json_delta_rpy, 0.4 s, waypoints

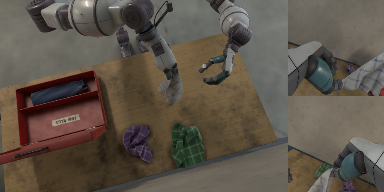R 869 -9 1258, 14 25 -96, 99 -1 14, 0, tips 22 51 154, 29 66 156, 7 59 154. L 856 188 1032, 0 -91 -42, -100 0 -1, 30, tips 22 -33 153, 30 -83 154, 6 -83 154. Base. Camera 1165 -187 2020, -29 6 -96, 30 95 -4

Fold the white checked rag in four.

{"right": {"position": {"x": 0.1, "y": -0.3, "z": 0.1}, "thumb": {"thumb_x": 2.9, "thumb_y": 33.4, "thumb_z": -15.1}, "index": {"index_x": 0.2, "index_y": -24.3, "index_z": -11.0}, "middle": {"middle_x": -0.1, "middle_y": -8.4, "middle_z": -5.3}}, "left": {"thumb": {"thumb_x": -0.1, "thumb_y": 0.2, "thumb_z": 0.0}, "index": {"index_x": 0.1, "index_y": 0.5, "index_z": 0.3}, "middle": {"middle_x": 0.0, "middle_y": 0.1, "middle_z": 0.0}}}
